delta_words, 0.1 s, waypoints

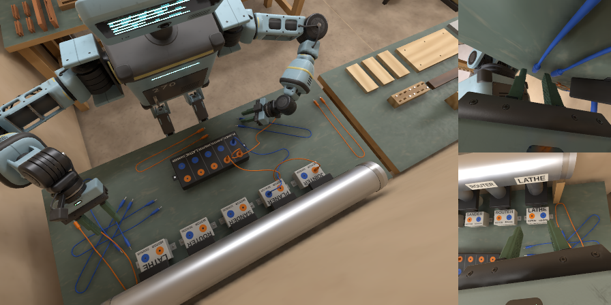R -321 645 58, 37 78 -50, -81 0 -59, 46. L 85 909 561, -78 61 10, -12 0 -99, 30. Base. Camera 935, 2 92 39, 100 -2 0

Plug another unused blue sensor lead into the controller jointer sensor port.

R left 1 away 1 tipaway 0 L left 1 down 9 tipright 1 B500500500
